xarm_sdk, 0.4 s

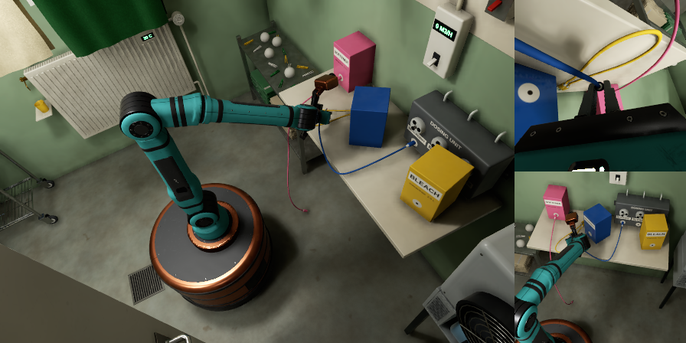R 665 172 869, 44 61 -66, -81 59 0, 14. Base. Camera 434 -787 1888, -6 59 -80, 97 -15 -19
arm.set_servo_cartesian([665.4, 171.9, 868.7, 179.8, 48.4, -126.2])
arm.set_gripper_position(110)
base.move(0.0, 0.0, 0.0)

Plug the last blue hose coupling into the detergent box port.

arm.set_servo_cartesian([670.3, 163.8, 877.0, 180.5, 45.6, -145.2])
arm.set_gripper_position(0)
base.move(0.2, 0.0, 0.0)
